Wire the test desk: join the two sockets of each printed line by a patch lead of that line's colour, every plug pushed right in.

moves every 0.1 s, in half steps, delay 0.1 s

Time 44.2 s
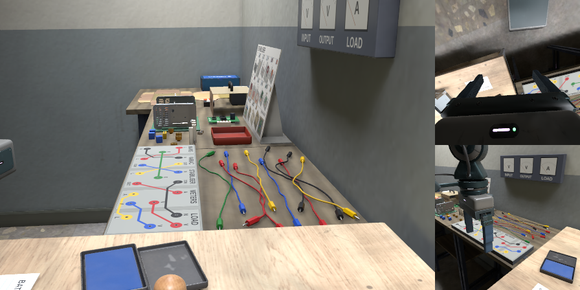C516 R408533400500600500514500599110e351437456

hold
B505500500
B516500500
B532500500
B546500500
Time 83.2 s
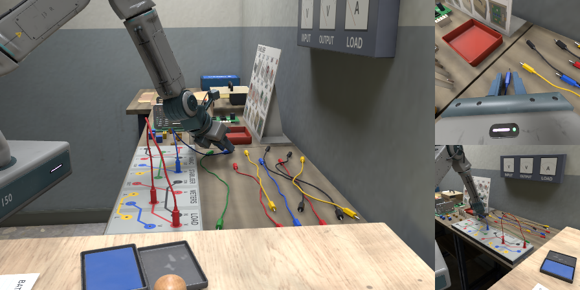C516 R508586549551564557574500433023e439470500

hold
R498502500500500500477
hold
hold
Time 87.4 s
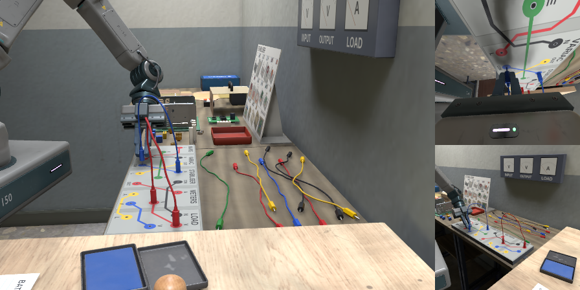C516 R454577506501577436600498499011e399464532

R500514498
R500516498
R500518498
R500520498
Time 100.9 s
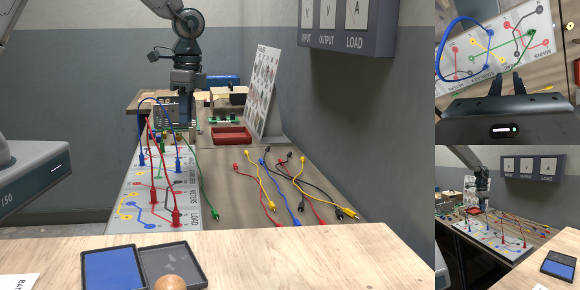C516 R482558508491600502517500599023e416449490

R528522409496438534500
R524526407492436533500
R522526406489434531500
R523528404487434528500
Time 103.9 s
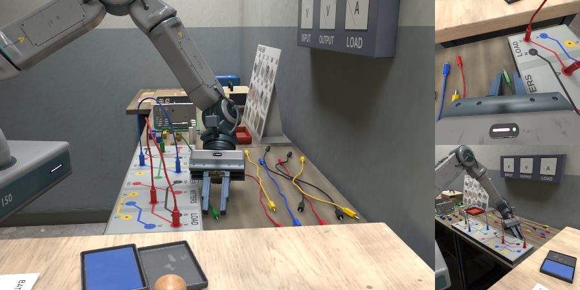C516 R499587441492564423400500510023e449480493

R500500500
hold
hold
hold
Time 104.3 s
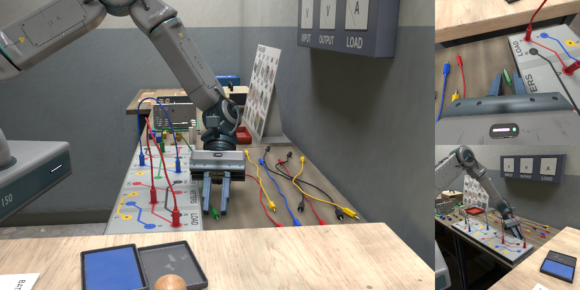C516 R499587441492564423400500510023e449480493

hold
hold
R498500500500500500477
hold
hold
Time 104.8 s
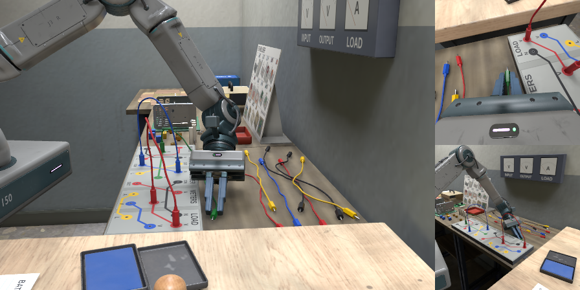C516 R499587441493564423400500510011e449480493

hold
R500498500
R500488502502498500500
R497470506506494499500
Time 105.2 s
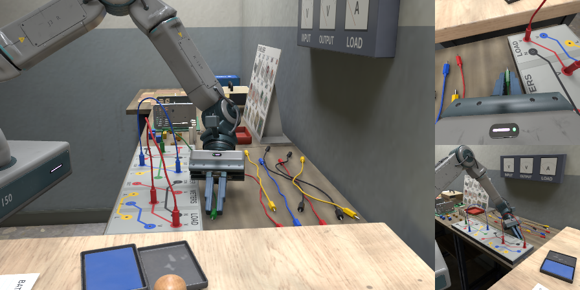C516 R498587441493564424400500509010e449480493

R489448518516484499500
R480430533527474499500
R473420548538466501500
R467420561548460506500
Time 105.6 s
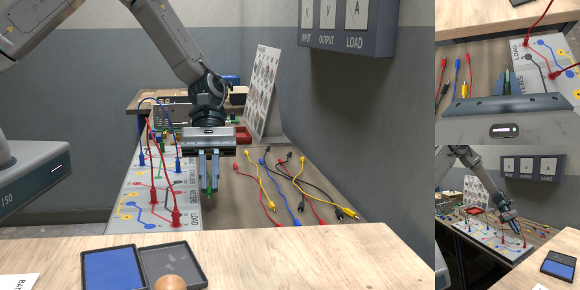C516 R496575446503574433400500495010e440467490

R462426568551458511500
R459434570553460513500
R456446569554464517500
R453458563553468521500
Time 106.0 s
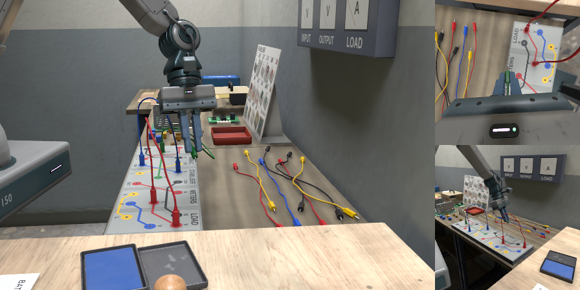C516 R488560461512594467406500466010e418447474

R454474553556470528500
R458492543559470533500
R468514533561470537500
R476532524562470543500
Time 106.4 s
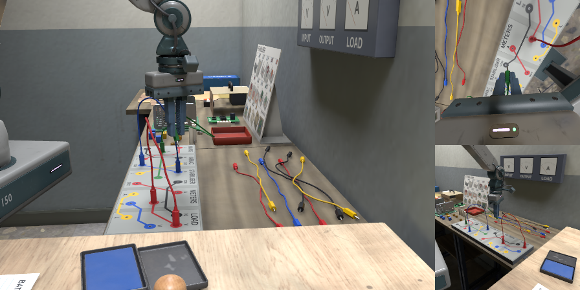C516 R478555471495600507416500446010e410443462

R480550523559470547500
R476562524553472546500
R468564531539478535500
R464558534525486523500
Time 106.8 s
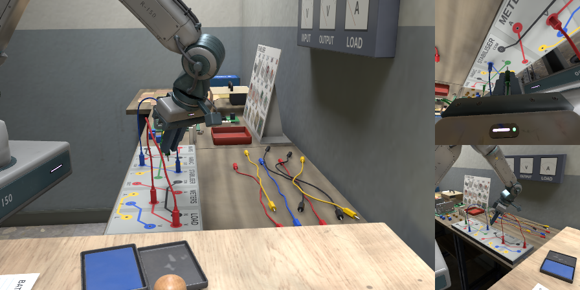C516 R473566476460583540429500429010e428456447

R469542529510494510500
R479526519504498503500
R490510508
hold
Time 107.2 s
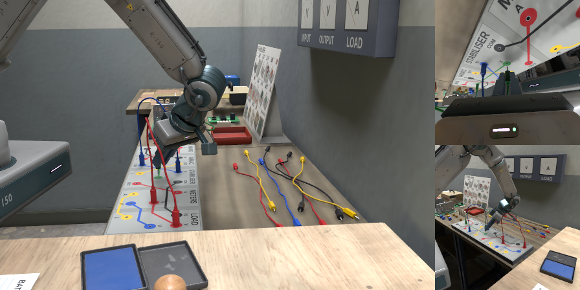C516 R467574481453576544433501426010e436464443

hold
R500500500500500500504
R500502500
R500506502503500496500
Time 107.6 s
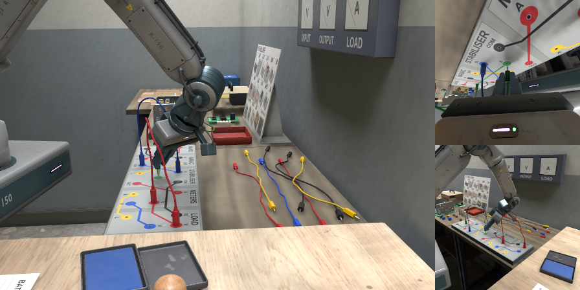C516 R467574481453576544433501426011e436464443

R500508502503500494500
R500510500
R500512500
R500512500
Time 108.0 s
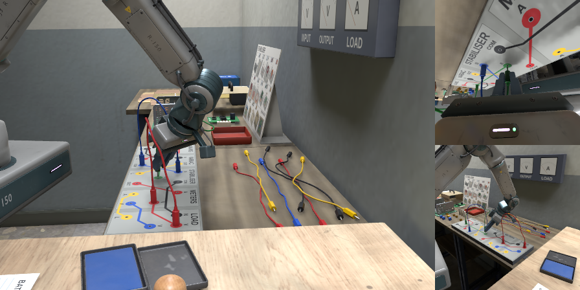C516 R467576482455577545433503426011e436465442

R500512500
R500512500
R500516500
R500518500
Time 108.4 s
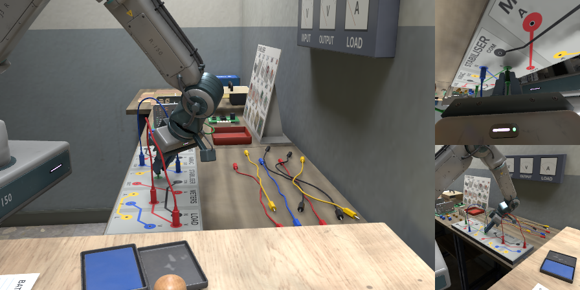C516 R467577482454577545433503426011e437466442

R498520502
R498522502
R500526502
R500530502
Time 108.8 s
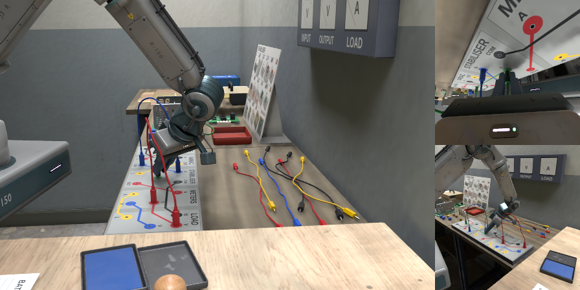C516 R467578481454576546433504426011e438467441

R500534502e511510508
R500534502
R500534502
R500502502498500498500
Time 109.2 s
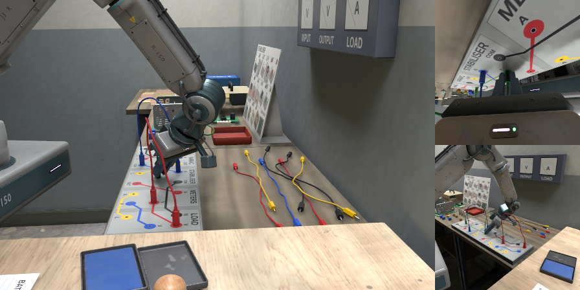C516 R467580481453575546433503426011e439468442

hold
hold
hold
hold
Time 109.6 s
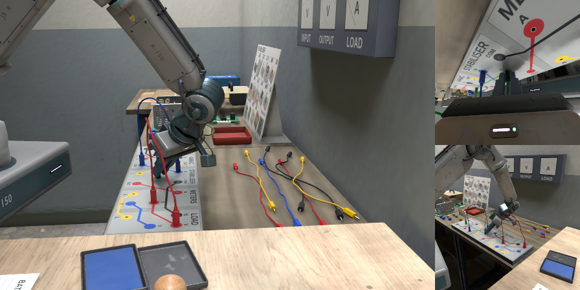C516 R467580482454576545433503426011e439468442

hold
R500500500
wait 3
R500500500500500500512
hold
hold
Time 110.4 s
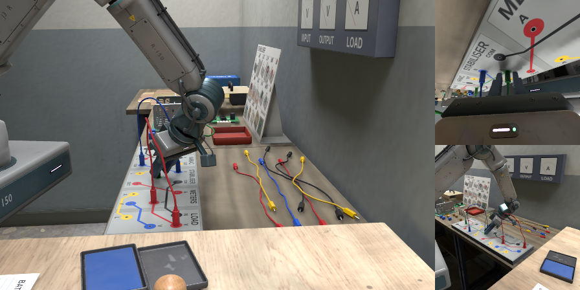C516 R467580482454576545433503426023e439467442

hold
R502496498
R507488493498500500500
R519474483494502497500
R538456468489506492500
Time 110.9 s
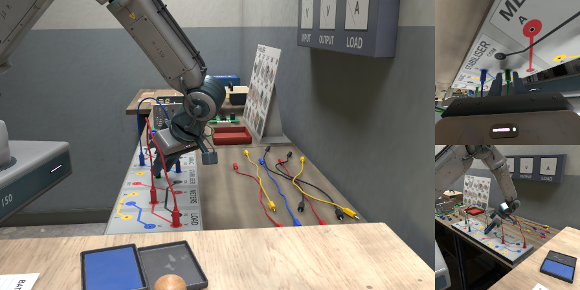C516 R468578481454577545433503426023e438467442

R559446453480514484500
R577452440468522474500
R586466436457530466500
R589482434450534463500
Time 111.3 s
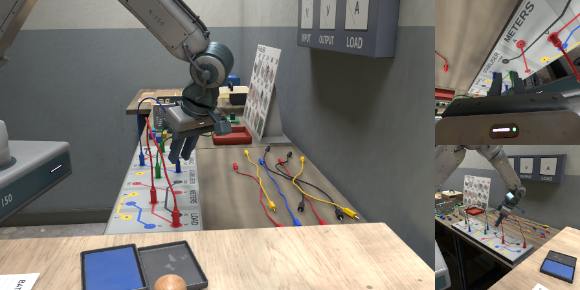C516 R482568470471589534424500435023e432460445

R593494433445532464500
R597500430443530466500
R598504428444530470500
R598506428444530472500
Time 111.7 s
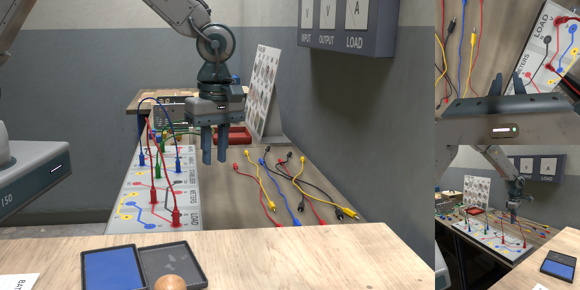C516 R502566455499600500411499454023e430455456

R596512427441530476500e554546588
R593520431439528479500
R586528436438528483500
R582536439438528485500
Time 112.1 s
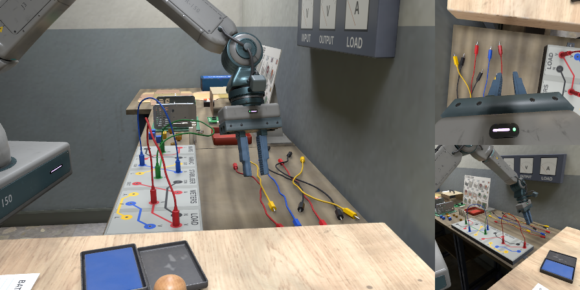C516 R521569440510590458403499475023e441465472

R572542446443524488500
R556548459455518492500
R537548472466512496500
R519542483480508499500
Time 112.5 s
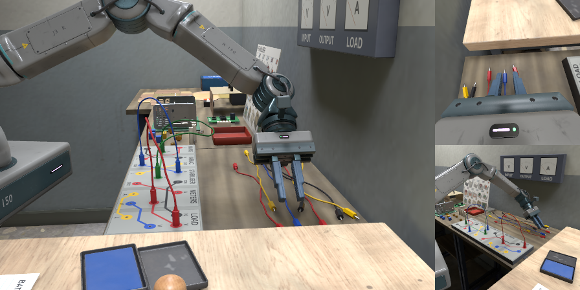C516 R535578430506569428400500491023e456489486

R507528493
R500512498
hold
hold
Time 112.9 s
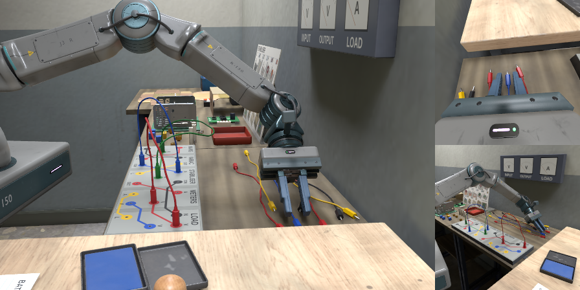C516 R536583429505565424400500493023e460499488

R500502500
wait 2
R500504500
R500510498
R500514498
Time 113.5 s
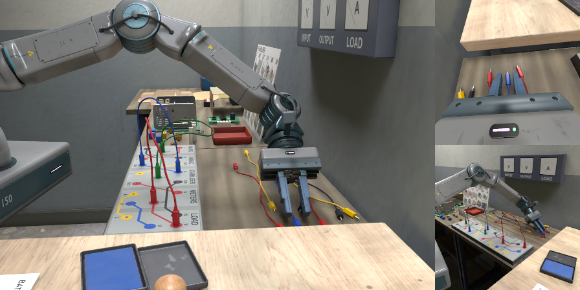C516 R536583429505565424400500493023e460499488

R500516500
R500514500
R500512500
R500508500
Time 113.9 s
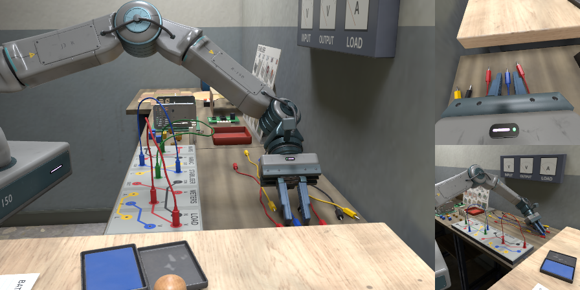C516 R537586429505565424400500493023e460502488

R498504500500500500477
hold
hold
R500502500
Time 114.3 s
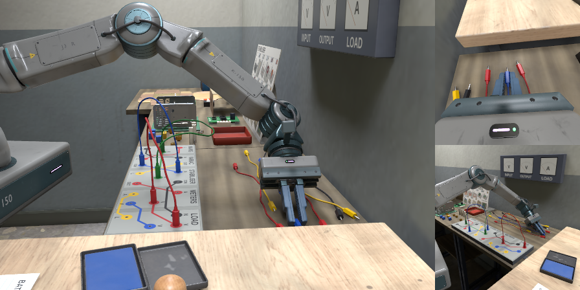C516 R536587429505564424400500493011e460502488

hold
R498492500
R496478499502500500500
R485454493512502500500
R468436488526506500500
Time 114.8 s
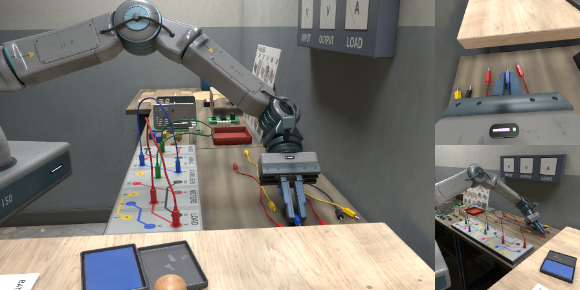C516 R536584429505566425400500493010e460500488

R447430479542510501500
R429436476555512501500
R419442474561516500500
R413444477561518498500
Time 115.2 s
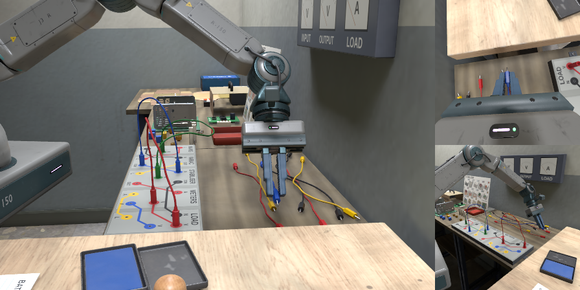C516 R524571424500586449400500501010e451479475

R406456478560518496500
R401470475560516494500e421432405
R399486472562516492500
R401498473562518492500
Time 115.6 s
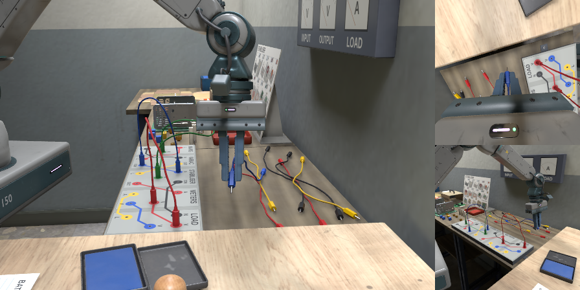C516 R504562419500599490401501513010e435460454

R403510473561518490500
R403516475561516488500
R406524482559516486500
R413530489558516484500
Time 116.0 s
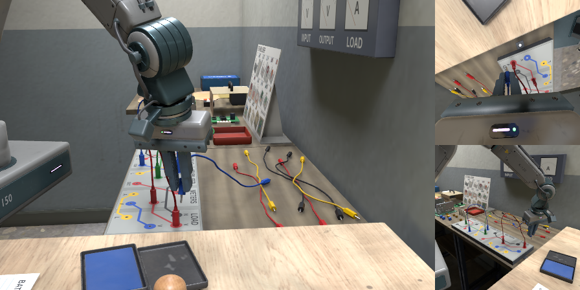C516 R484564414509594532403500526010e420455434

R432538506549514484500
R456542521537510488500
R479538527521506494500
R496526524
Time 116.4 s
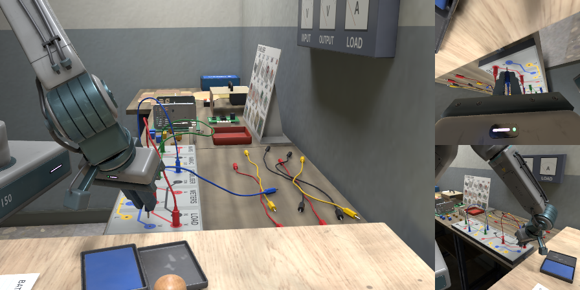C516 R471572416522578559406500535010e411460417

R502512513
R501504506500500500500
hold
hold
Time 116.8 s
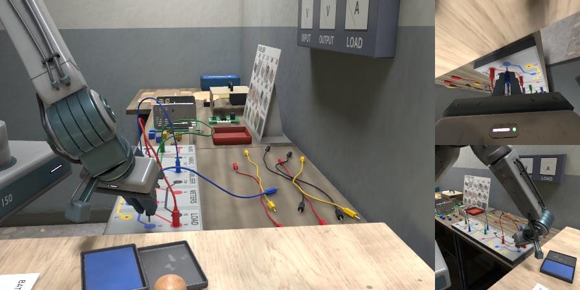C516 R471575419523577560406500535010e411461415

hold
R500500500500500500504
R502504500
R502508500
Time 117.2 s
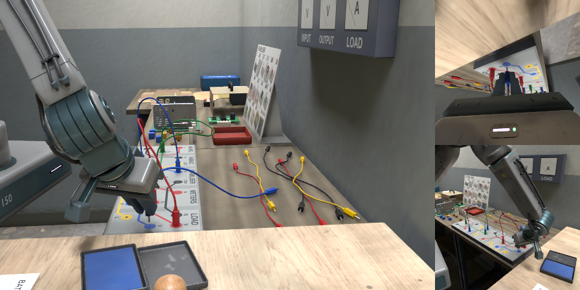C516 R471575419523577560406500535011e411461415

R502510500
R500510500
R500510500
R500512500e510506500
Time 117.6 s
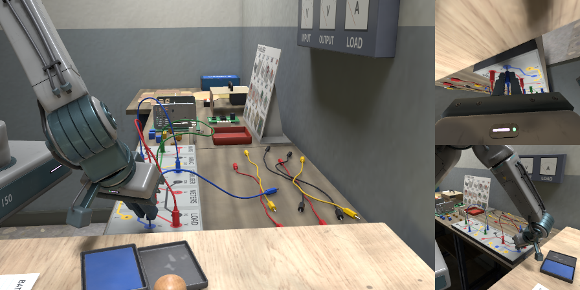C516 R471577419523577560406500535011e412463414

R500512500
R500514500
R500518500
R502520500
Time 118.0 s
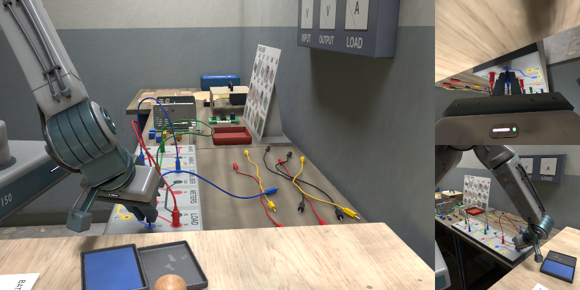C516 R471578419523576560406500535011e413463414

R502520500
R502524500
R502528500
R502532500
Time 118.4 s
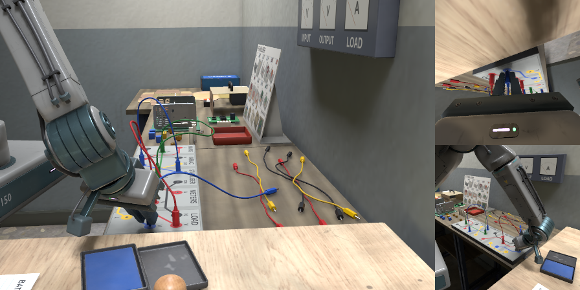C516 R471579419523575561406500535011e414464413

R502536500
R504502499500500500500
R502500500498500502500
R502498500
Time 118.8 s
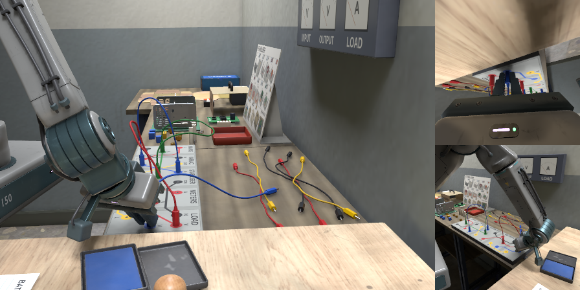C516 R471580419523575562406499535011e414466412

hold
hold
hold
R502498500498500500490
R502502500
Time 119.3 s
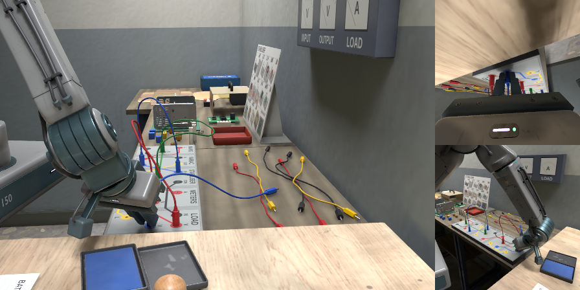C516 R471580419522576561406500535011e414465413

R502508500498502500500
R502514500
R502520500
R502524500
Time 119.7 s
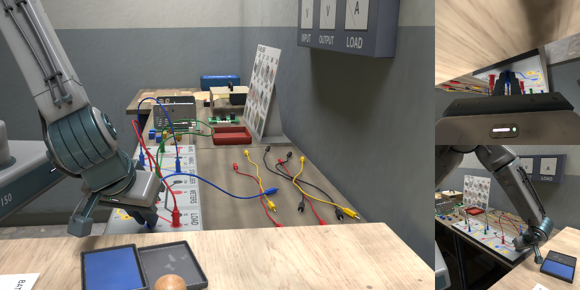C516 R471580419523576561406500535010e414465413

R502528500
R502530500
R502530500495500503500
R502532500
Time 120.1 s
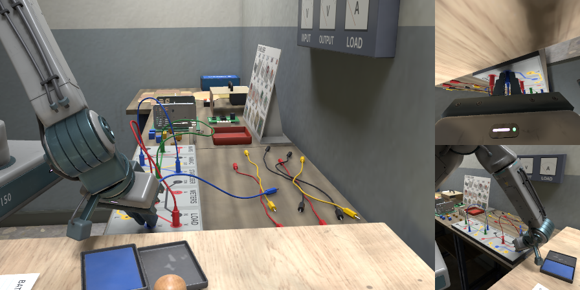C516 R471580419524575562406500535010e414466411

hold
hold
R502532502
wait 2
R502520502
R502510502493500503511
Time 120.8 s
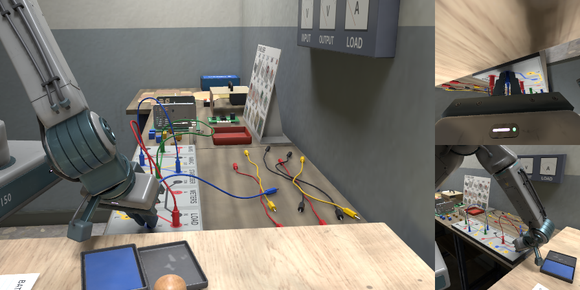C516 R471580419523575562406500535010e414466411

R502508502
hold
hold
R498498498
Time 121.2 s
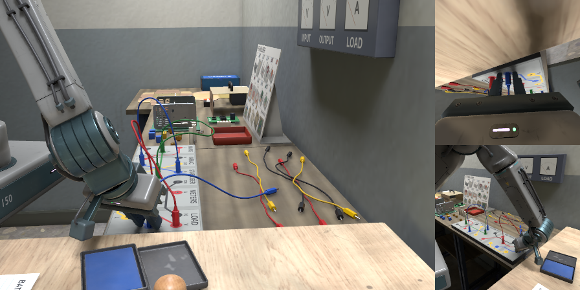C516 R472581419522577560406500535021e414465412

R498488489500502500500
R495476481498506502500
R499454471491516505500
R504438464483530507500
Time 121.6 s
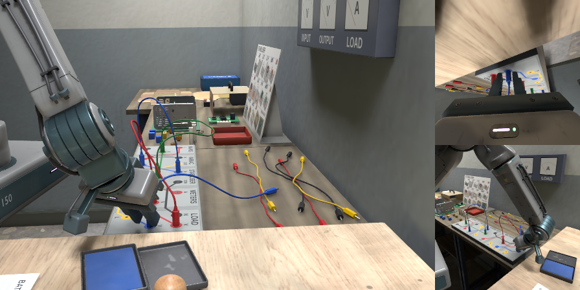C516 R471577416523578558407499538021e413464413

R516438468475546514500
R526450478472558520500
R534464492474562522500
R533476500476560524500
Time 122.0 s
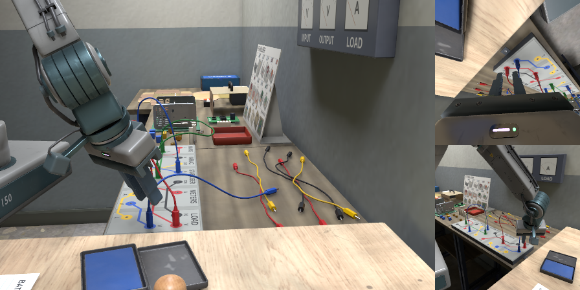C516 R475565410530589534426499568021e409452427

R532484503479558525500
R533488510483556526500
R534490514487556528500
R535494518491558529500
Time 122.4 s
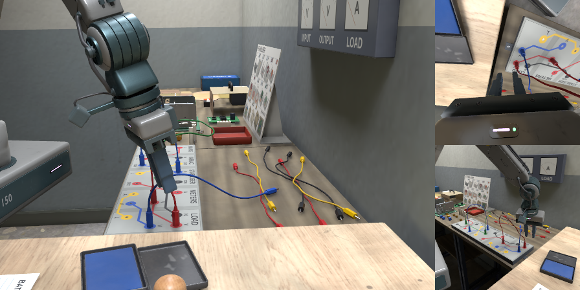C516 R482562412522597509460500592021e413448444

R538500525495562528500
R539502533497564528500
R540504541501566529500e570540553
R540506548503568529500e571548545
